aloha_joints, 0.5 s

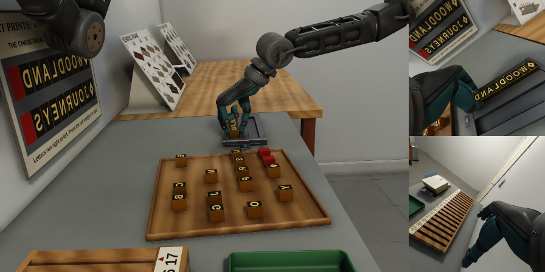R joints 17 20 6 118 21 -97 4, 531 -331 1217, 0 0 -100, 100 0 0, 96, tips 15 -12 123, 21 106 124, 4 106 125, -13 107 122. L joints -11 34 -75 117 8 -46 -16, 52 -37 913, -1 0 -100, -1 100 0, 12, tips 15 -27 125, 15 -64 126, 6 -45 63, -10 -43 55. Torso joints 676. Camera 894 -45 1213, -93 -8 -35, -5 100 -8
[-0.188, 0.588, -1.304, 2.044, 0.143, -0.806, -0.287, 0.13, 0.015, -0.027, 0.125, 0.015, -0.064, 0.126, 0.006, -0.045, 0.063, -0.010, -0.043, 0.055, 0.288, 0.342, 0.102, 2.054, 0.359, -1.701, 0.072, 1.00, 0.015, -0.012, 0.123, 0.021, 0.106, 0.124, 0.004, 0.106, 0.125, -0.013, 0.107, 0.122, 0.676]

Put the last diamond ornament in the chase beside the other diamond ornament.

[-0.156, 0.617, -1.283, 2.135, 0.192, -0.876, -0.288, 0.25, 0.015, -0.020, 0.125, 0.015, -0.074, 0.125, 0.006, -0.044, 0.073, -0.010, -0.040, 0.065, 0.289, 0.342, 0.102, 2.053, 0.359, -1.701, 0.072, 1.00, 0.015, -0.012, 0.123, 0.021, 0.106, 0.124, 0.004, 0.106, 0.125, -0.013, 0.107, 0.122, 0.676]
